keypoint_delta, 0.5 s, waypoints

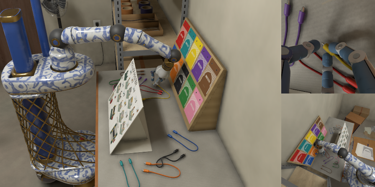R 86 933 1458, -37 88 31, 65 48 -59, 15, tips 0 -23 146, 9 5 150, -13 6 150. Base. Camera 963, 0 57 82, 100 1 0

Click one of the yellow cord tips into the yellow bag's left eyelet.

R459490527570527493535506498t500500500i493499497m507499497 B500500500
